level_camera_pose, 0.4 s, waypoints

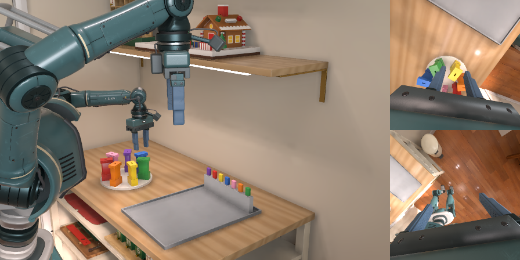R -41 196 798, 0 100 0, 15 0 -99, 110. L -227 542 1606, 0 100 -1, -65 0 -76, 43. Base. Camera 737, 0 28 96, 100 1 0
R490549449500600500515500401110 L443635651500600499435500424043 B500500500

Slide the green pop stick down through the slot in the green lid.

L444635651500600500435500424043 B552457421
